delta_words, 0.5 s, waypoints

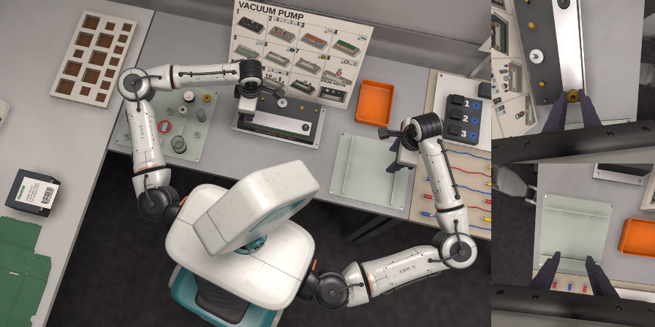R 430 1285 408, 0 100 0, 24 0 97, 56. L 8 1326 578, 0 100 0, -19 0 -98, 26. Base. Camera 2267, 0 96 29, 100 1 0

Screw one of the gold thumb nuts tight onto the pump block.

R right 0 tipaway 0 L right 0 cw 35 close 26 B500500500
